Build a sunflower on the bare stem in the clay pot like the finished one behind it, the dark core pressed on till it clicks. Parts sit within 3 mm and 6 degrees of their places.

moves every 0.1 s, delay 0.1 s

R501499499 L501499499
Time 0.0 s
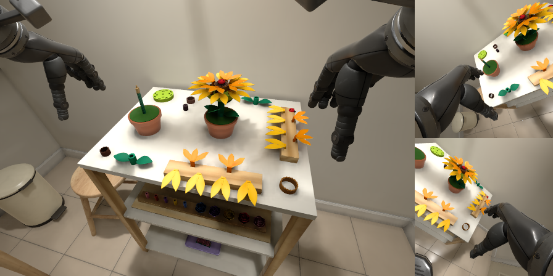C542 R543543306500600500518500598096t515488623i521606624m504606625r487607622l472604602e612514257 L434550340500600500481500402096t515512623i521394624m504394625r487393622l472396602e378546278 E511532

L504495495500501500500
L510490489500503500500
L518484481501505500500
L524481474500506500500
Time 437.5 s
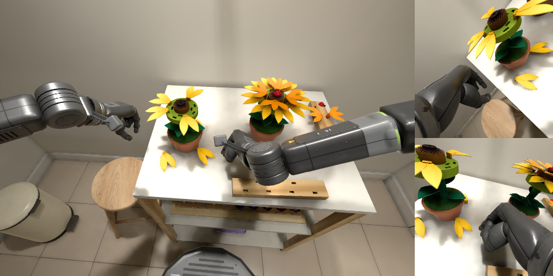C553 R514625336458589517522492597000t521544580i518548625m506543574r490540566l478539560e599551299 L444613343500600500459500409007t515469624i515438625m507456574r490460566l478461559e372554273 E505549

R489501535517492505500
R487502534517492505500
R487504533517491505500e499536496
R487505530516492505500
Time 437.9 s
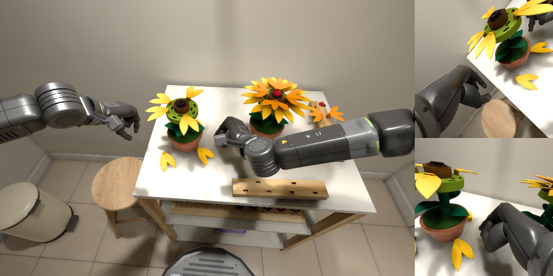C553 R508625351451581533512469594000t521544580i518548625m506543574r490540566l478539560e598558299 L445613343500600500459500409007t515469624i515438625m507456574r490460566l478461559e372554273 E505549

R489506525513493504500
R489505520510494504500
R490505516507496503500
R491504513505498502500
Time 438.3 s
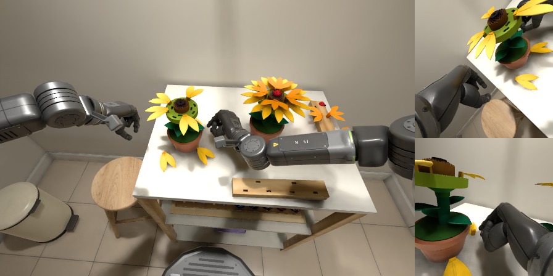C553 R503627362443571541504453588000t521544580i518548625m506543574r490540566l478539560e596570298 L444613343500600500459500409007t515469624i515438625m507456574r490460566l478461559e372554273 E505549

R493503510503499501500
R494502507502499501500
R497500504
hold
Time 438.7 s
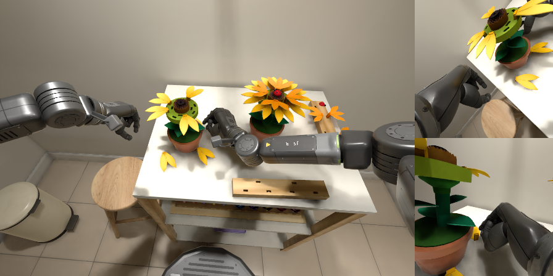C553 R499628367440568543503449586000t521544580i518548625m506543574r490540566l478539560e592574298 L445613343500600500459500409007t515469624i515438625m507456574r490460566l478461559e372554273 E505549

hold
R501499499
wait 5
R496503500
R492507500
R492509499
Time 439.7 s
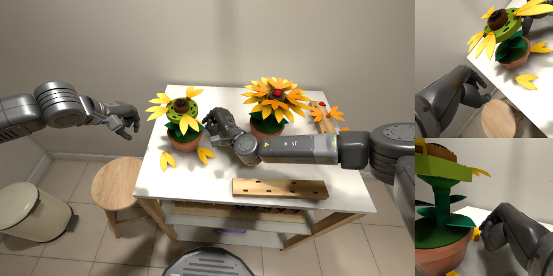C553 R498629368440568543503448586000t521544580i518548625m506543574r490540566l478539560e591575299 L445613343500600500459500409007t515469624i515438625m507456574r490460566l478461559e372554273 E505549

R495508499
R498508498
R499507498
R502504498
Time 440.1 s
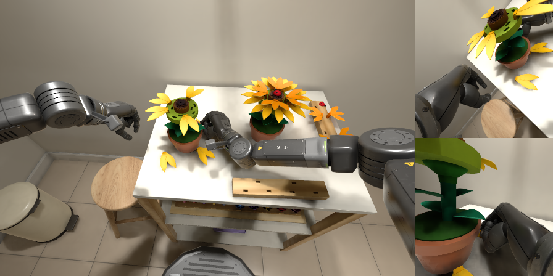C553 R496633368440568543503449586000t521544580i518548625m506543574r490540566l478539560e588579299 L445613343500600500459500409007t515469624i515438625m507456574r490460566l478461559e372554273 E505549

R503501496
R504500495
R505499494
R506499493500500499500
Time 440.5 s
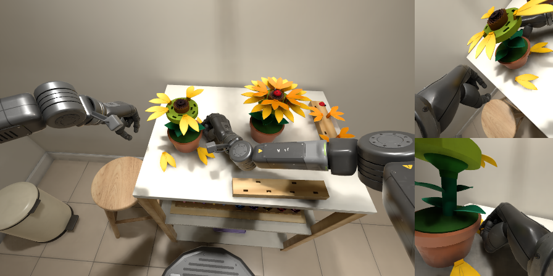C553 R496634367440568543503448586000t521544580i518548625m506543574r490540566l478539560e589580298 L445613343500600500459500409007t515469624i515438625m507456574r490460566l478461559e372554273 E505549

R506498492499501498500
R507498491499502496500
R509498490499502495500
R511498489498503493500
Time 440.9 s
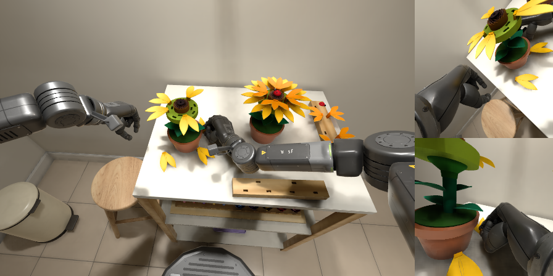C553 R498634364443570543503449586000t521544580i517548625m506543574r490540566l478539560e591579297 L445613343500600500459500409007t515469624i515438625m507456574r490460566l478461559e372554273 E505549

R512498489498503493500e504485503
R513498488498503492500
R515498488497504491500
R516498487497504491500
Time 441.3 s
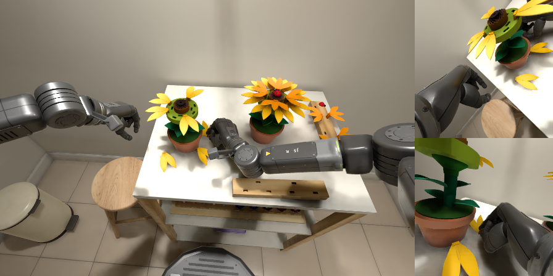C553 R503634360452576544501451587000t521544580i517548625m506543574r490540566l478539560e593574298 L445613343500600500459500409007t515469624i515438625m507456574r490460566l478461559e372554273 E505549

R516498487497504491500
R515498488498503491500
R515498488498503491500e501486503
R514498489498503491500e501487503
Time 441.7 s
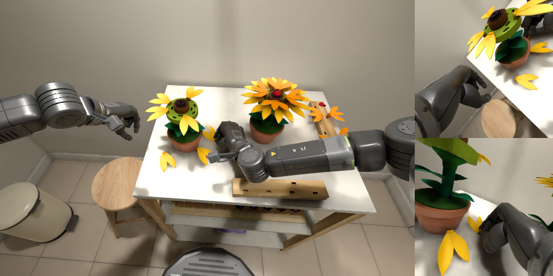C553 R510634355464583543500454589000t521544580i517548625m506543574r490540566l478539560e596569298 L445613343500600500459500409007t515469624i515438625m507456574r490460566l478461559e372554273 E505549

R513497490498503492500
R511498491498503493500
R510499492498502495500
R507499494499501497500
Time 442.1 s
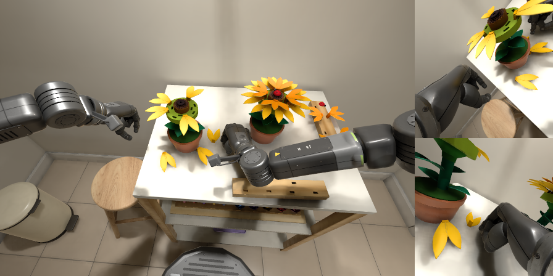C553 R516634351476588542499457590000t521544580i517548625m506543574r490540566l478539560e597565299 L445613343500600500459500409007t515469624i515438625m507456574r490460566l478461559e372554273 E505549

R506499496
hold
R502499498
hold
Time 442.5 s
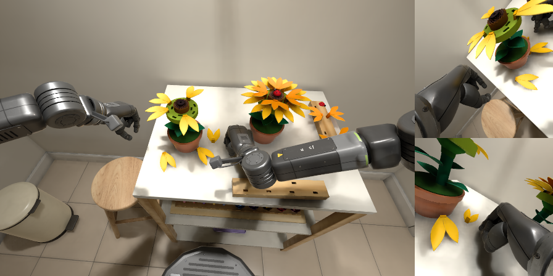C553 R518634349479589541499458591000t521544580i517548625m506543574r490540566l478539560e598564298 L444613343500600500459500409007t515469624i515438625m507456574r490460566l478461559e372554273 E505549

hold
hold
hold
hold
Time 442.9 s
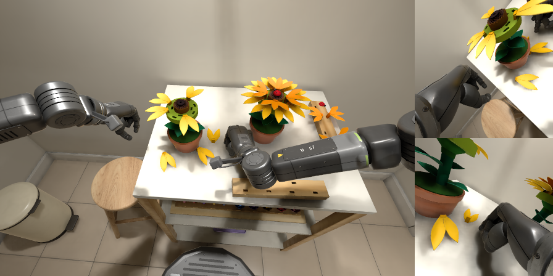C553 R518634349479589541499458591000t521544580i517548625m506543574r490540566l478539560e598564298 L444613343500600500459500409007t515469624i515438625m507456574r490460566l478461559e372554273 E505549

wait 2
R498494488497498500500 L496499490504504500500t500506500i500494500
R495487475494495500500e505486499 L491500481508509501500t500511500i500489500
R494478463491493500500e509477498 L489501475511512503500t500511500i500489500
R495473456489492500500e512472496 L492502476511513504500
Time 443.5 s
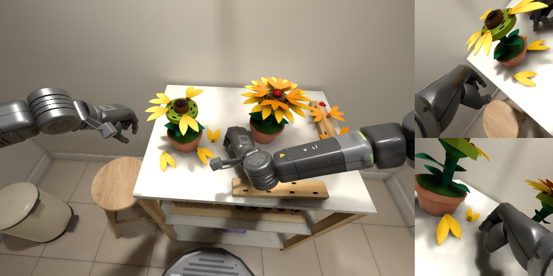C553 R517632344477590537496461592000t521544580i517548625m506543574r490540566l478539560e599562298 L442613340500600505454504411014t515474624i516433625m507456574r490460566l478461559e370553267 E505549

R502468455488492500500e517467491 L496505478511513505500
R509463459488493500500e522461486 L500507480511513506500
R517459464489493499500e526455479 L506508481511513506500
R523457470489494498500e530452471 L511509484510512506500
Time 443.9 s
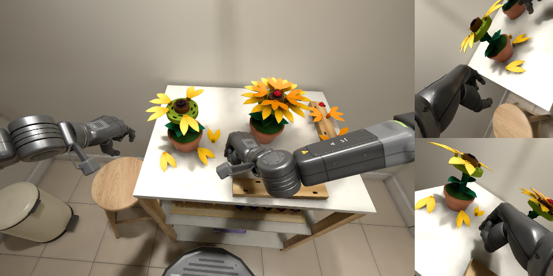C553 R517620327474595520486476596000t521544580i517548625m506543574r490540566l478539560e606549295 L440615332495598522438514423025t515480624i515426625m507456574r490460566l478461559e367553257 E505549

R531457478490496497500e533452461 L515509488509512505500
R536457486491497497500e531452453 L519509492509512505500
R540459493492499497500e531461447 L520509495509513505500
R542459499493500497500e532479445 L522507497509513505500
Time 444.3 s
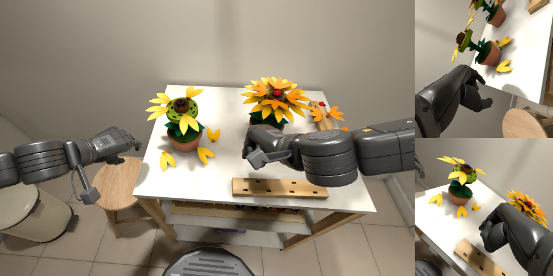C553 R528603317477597506479490597000t521544580i517548625m506543574r490540566l478539560e618530280 L445619327493593536424518437025t515481624i515426625m507456574r490460566l478461559e366554256 E505549

R545462504494502496500e527492449 L522508500508513506500
R546464509495503496500 L523507502508513506500
R547467514496505495500 L522507504508514507500
R547471517496506495500 L521507505507514507500
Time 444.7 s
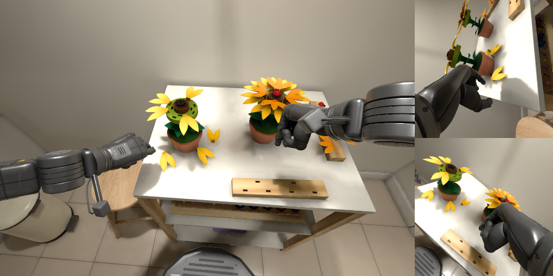C553 R546588318482598498481498598000t521544580i517548625m506543574r490540566l478539560e629525260 L454622328494587548413518455025t515481624i515426625m507456574r490460566l478461559e368558264 E505549

R547474521497507494500 L521506507507514507500
R547477524498509494500e505499486 L520506508506513507500
R547480526499510493500e502500494 L518505507505512506500
R547483528500511493500e501502499 L515504507504510505500
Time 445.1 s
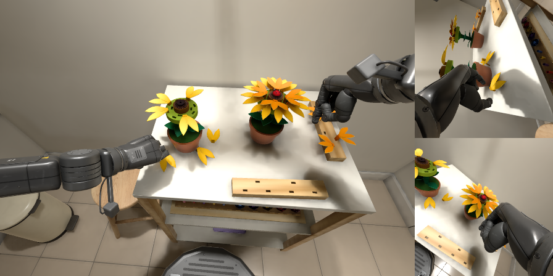C553 R565577325488599496491503600000t521544580i517548625m506543574r490540566l478539560e632526251 L462625330495582557404513474025t515481624i515426625m507456574r490460566l478461559e372561272 E505549

R546489530501512494500 L511502507503507504500
R545495531501512494500 L508501507502505503500
R536506524502510495500
R525514516503508496500 L501500501
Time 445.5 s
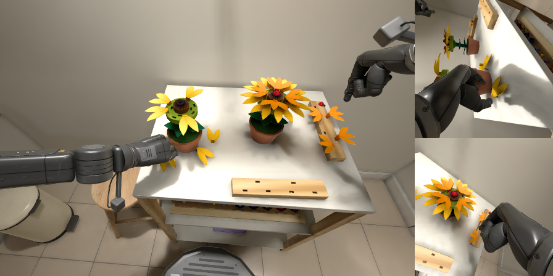C553 R584572337496600497508503600000t521544580i517548625m506543574r490540566l478539560e632526251 L467626333497579562401508486025t515481624i515426625m507456574r490460566l478461559e375562278 E505549

R513512507503505497500
hold
hold
R499499500
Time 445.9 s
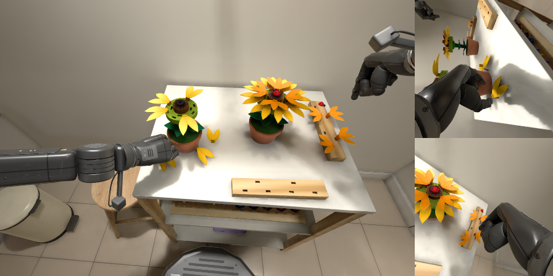C553 R591577342500600500515500599000t521544580i517548625m506543574r490540566l478539560e632528252 L468626334497579562401507486025t515481624i515426625m507456574r490460566l478461559e375562279 E505549

hold
hold
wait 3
R499499499 L499499500
R498499500 L499500500
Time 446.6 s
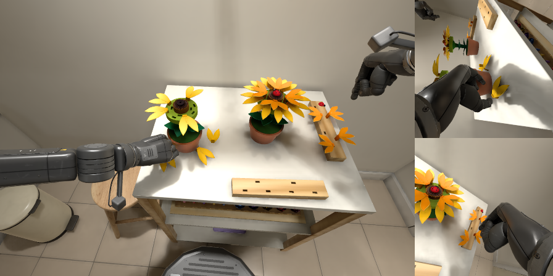C553 R591577342500600500515500599000t521544580i517548625m506543574r490540566l478539560e632528252 L468626334497579562401507486025t515481624i515426625m507456574r490460566l478461559e375562279 E505549

L499500500
hold
hold
L498505501
L497511501
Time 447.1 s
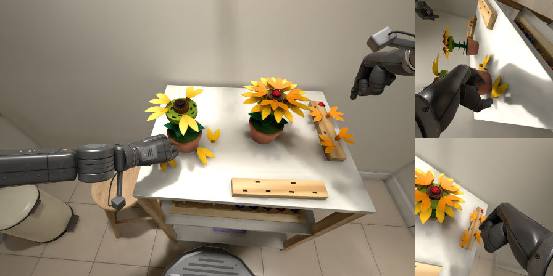C553 R591577342500600500515500599000t521544580i517548625m506543574r490540566l478539560e632528252 L468626334497579562401507486025t515481624i515426625m507456574r490460566l478461559e375562279 E505549

L497514502
L499511503t500496500i499503500e503503504
L500508502t500495500i499505500
L500504500t500498500i500501500
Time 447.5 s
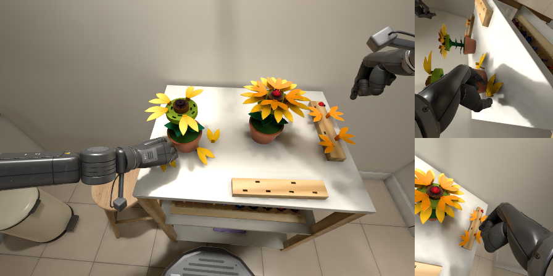C553 R591577342500600500515500599000t521544580i517548625m506543574r490540566l478539560e632528252 L467631335497579562401507486024t515480624i515426625m507456574r490460566l478461559e376564279 E505549

L499502498500500501500t500498500i500502500m499500499r500500499l501500500
L500500497i500502500m499500500r499500500
L500499495r500500499
L501499494t500498500i500502500m500500499r500500499l500500499
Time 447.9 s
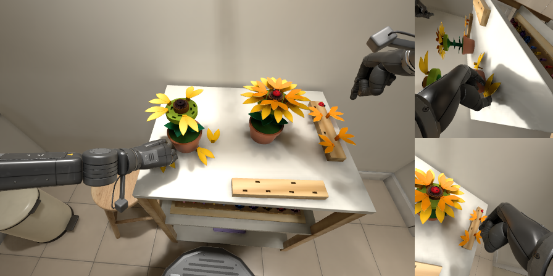C553 R591577342500600500515500599000t521544580i517548625m506543574r490540566l478539560e632528252 L467633334497579562401507486019t515476624i515430625m506456574r490460566l479461559e376564280 E505549

L501499492499500500500t500499500i500501500m500500501r500500501l500500501
L501499491497500500500r500500501l500500501
L501499489494500500500
L501498489492500500500
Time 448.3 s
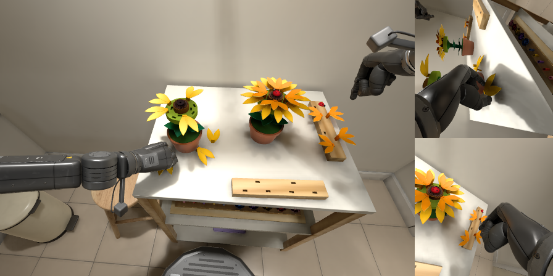C553 R591577342500600500515500599000t521544580i517548625m506543574r490540566l478539560e632528252 L467633331497580560401506486017t515475624i515431626m506456574r490460566l479461560e376564279 E505549

L502498487490501501500
L502498487489501501500
L502498487489500501500
L502499488490500500500
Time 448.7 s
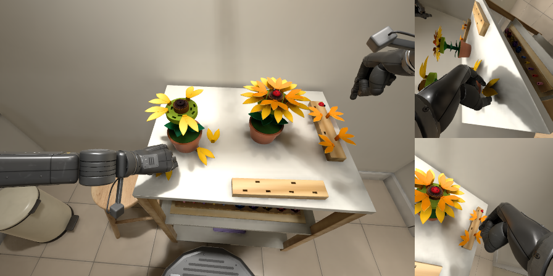C553 R591577342500600500515500599000t521544580i517548625m506543574r490540566l478539560e632528252 L468633326496587550401504486017t515475624i515431626m506456574r490460566l479461560e376560281 E505549

L502498489491500500500
L502498490492500500500
L501498491493500501500
L501499493494500501500
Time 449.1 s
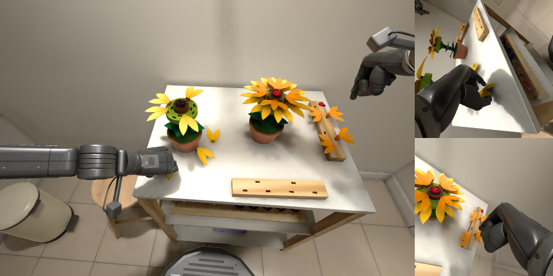C553 R591577342500600500515500599000t521544580i517548625m506543574r490540566l478539560e632528252 L469632321496592538401502486017t515475624i515431626m506456574r490460566l479461560e377557282 E505549

L501500495
L500500496498500500500
L500500497
hold
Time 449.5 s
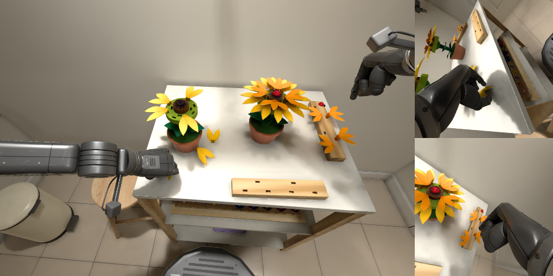C553 R591577342500600500515500599000t521544580i517548625m506543574r490540566l478539560e632528252 L469633319495594533401500486017t515475624i515431626m506456574r490460566l479461560e378556283 E505549

hold
hold
hold
hold
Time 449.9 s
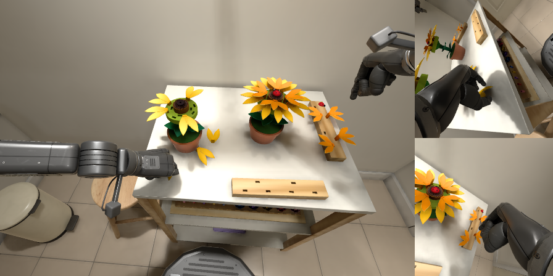C553 R591577342500600500515500599000t521544580i517548625m506543574r490540566l478539560e632528252 L469632319495595532401500486017t515475624i515431626m506456574r490460566l479461560e378556283 E505549

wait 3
L498495500
L497491501
L494489503
L491490505
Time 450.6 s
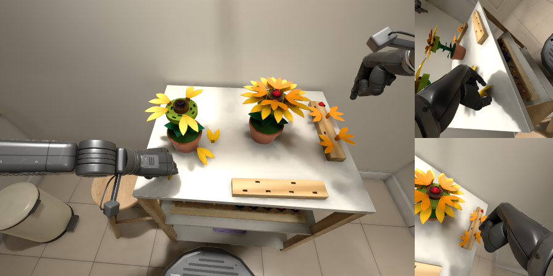C553 R591577342500600500515500599000t521544580i517548625m506543574r490540566l478539560e632528252 L468631319495595532401500486017t515475624i515431626m506456574r490460566l479461560e377555283 E505549

L489493506
L489497506e495490494
L491500504
L492500501
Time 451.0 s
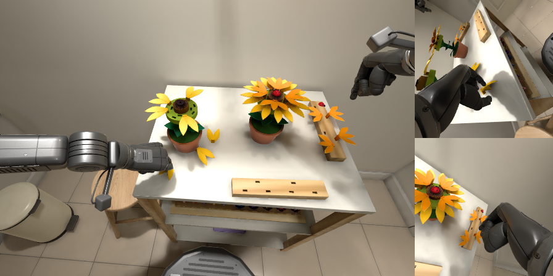C553 R591577342500600500515500599000t521544580i517548625m506543574r490540566l478539560e632528252 L465628321495595532401500486017t515475624i515431626m506456574r490460566l479461560e375551280 E505549

L493501499
L493501499t500498500i500503500
L497498503500502500500i500502500m500500499r500500499l500500499
L502494507501505501500i500502500m501500500l500501500e503497505
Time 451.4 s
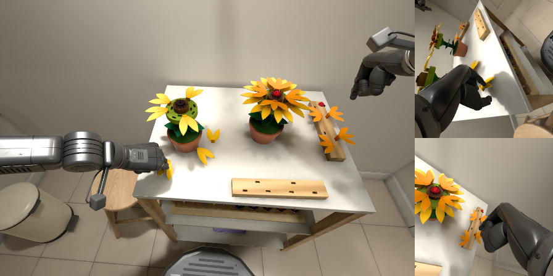C553 R591577342500600500515500599000t521544580i517548625m506543574r490540566l478539560e632528252 L462629321495595532401500486016t515475624i515431626m506456574r490460566l479461560e374550278 E505549

L507492511501507501500m501500500e506497510
L509493513501508502500m500500501e507496513
L509495514501509502500r500500501
L508498513501509501500l500499500
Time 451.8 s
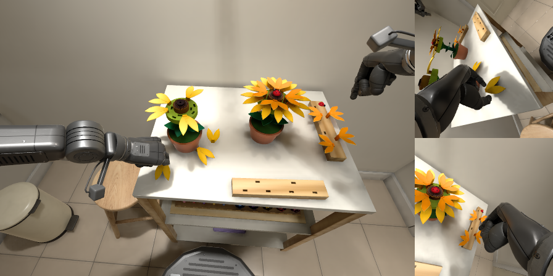C553 R591576342500600500515500599000t521544580i517548625m506543574r490540566l478539560e632528252 L464627325497594534400499494014t515473625i515433626m507456574r490460566l479462560e376549281 E505549

L507499511501508501500
L506499509501506501500
L503499505
hold
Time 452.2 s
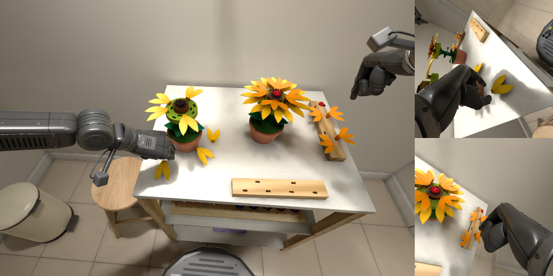C553 R591577342500600500515500599000t521544580i517548625m506543574r490540566l478539560e632528252 L467626330499594535400497506014t515473625i515433626m506456575r490460566l478461560e380547287 E505549

hold
hold
hold
L500499500
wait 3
L498506499501499498500
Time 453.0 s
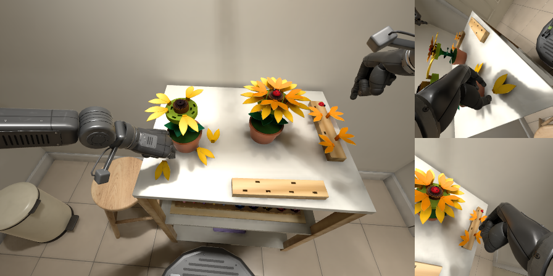C553 R591577342500600500515500599000t521544580i517548625m506543574r490540566l478539560e632528252 L467626331499594535400496506014t515473625i515433626m506456575r490460566l478461560e380546287 E505549

L497513499501499497500
L497516499500499497500
L499513499
L500508499
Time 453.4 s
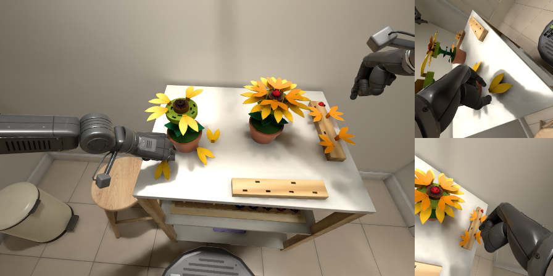C553 R591577342500600500515500599000t521544580i517548625m506543574r490540566l478539560e632528252 L467630331501593536400499505014t515473625i515433626m506456575r490460566l478461560e380549287 E505549

hold
hold
Lt500497500i500503500
Lt500495500i500506500
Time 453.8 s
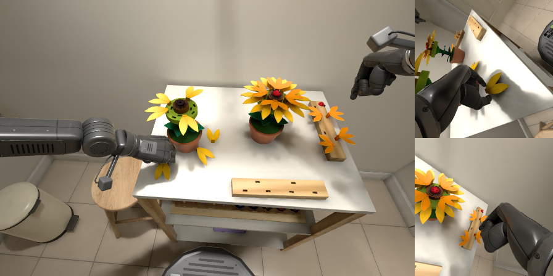C553 R591577342500600500515500599000t521544580i517548625m506543574r490540566l478539560e632528252 L467633331502593535400500505014t515473625i515433626m506456575r490460566l478461560e380550287 E505549

L500499500t500495500
Lt500495500i501506500
Lt500495500i501505500
Lt499495500
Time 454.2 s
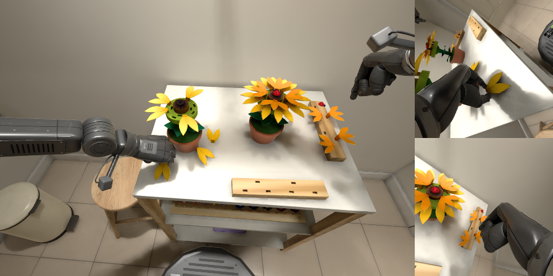C553 R591577342500600500515500599000t521544580i517548625m506543574r490540566l478539560e632528252 L467633331502593535400500505004t515467625i516440626m506456575r490460566l478461560e380550287 E505549

Lt500498499i500503499m500500499r500500499l501500499
Lt500499499m500500498r500500498
hold
Lm500500498l500500499
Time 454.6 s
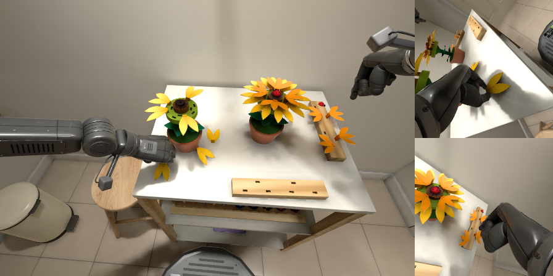C553 R591577342500600500515500599000t521544580i517548625m506543574r490540566l478539560e632528252 L467633331502593535400500505002t515466624i516442625m506456573r490460565l479461559e380550287 E505549

Li500501500
Lr500500499
hold
hold
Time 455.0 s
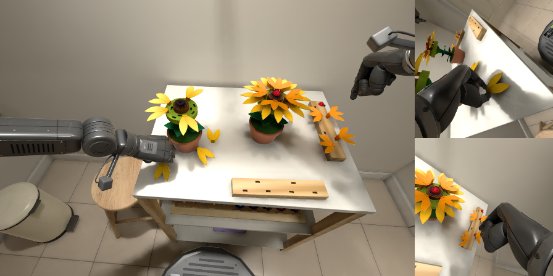C553 R591577342500600500515500599000t521544580i517548625m506543574r490540566l478539560e632528252 L467633331502593535400500505002t515466624i516442626m506456572r490460564l479461558e380550287 E505549

hold
L499498500
L499494499
L499490498
L498486493501500500500
L496482487501501500500
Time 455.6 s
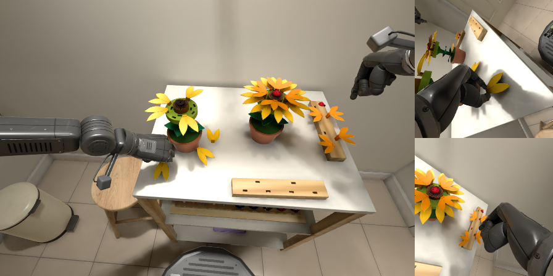C553 R591577342500600500515500599000t521544580i517548625m506543574r490540566l478539560e632528252 L466631330502593536400500505002t515466624i516442626m506456572r490460564l479461558e380549287 E505549

L493472479501503499500e486491477
L493462475501506499500e483489471
L495452477500509499500e485488472
L499447484499511499500e490489480
